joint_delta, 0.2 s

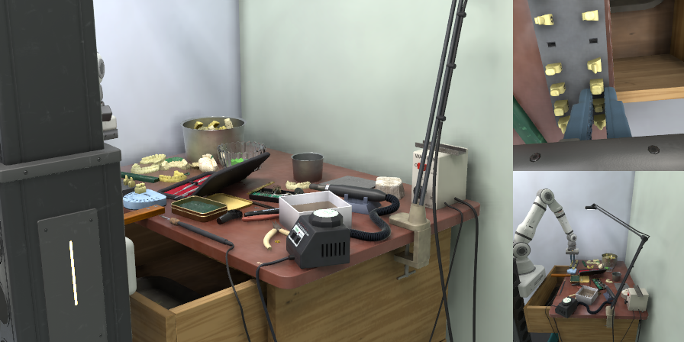R joints 42 27 126 0 27 -47, 367 -279 33, 0 0 -100, -8 100 0, 12. Torso joints 421. Base. Camera -1098 339 469, 78 -56 -27, -58 -81 -2

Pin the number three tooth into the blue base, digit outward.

R503470501501527511488 B500500500
